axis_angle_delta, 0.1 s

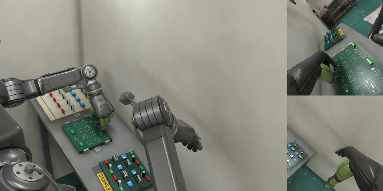R 407 -270 310, 0 0 -100, 100 0 0, 96, tips 15 -12 123, 21 106 124, 4 106 125, -13 107 122, -28 104 102. L 509 180 30, 1 -4 -100, 13 99 -3, 1, tips 16 -35 123, 16 -58 125, 7 -45 63, -10 -43 56, -22 -42 51. Base. Camera -88 -646 940, 57 57 -59, 73 -68 6

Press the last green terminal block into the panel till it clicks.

right position: 0.2 0.0 -0.1; rotation: -0.18 0.98 -0.02 0.1
left position: -0.3 0.0 -2.0; rotation: 0.15 0.97 -0.19 0.6; gripper: 0.0; thumb: 0.4 -3.7 -1.9; index: 0.8 3.6 -2.3; middle: 0.0 0.0 0.0; ring: 0.0 0.0 0.0; little: 0.1 0.0 -0.1
base: 0.0 0.0 0.0
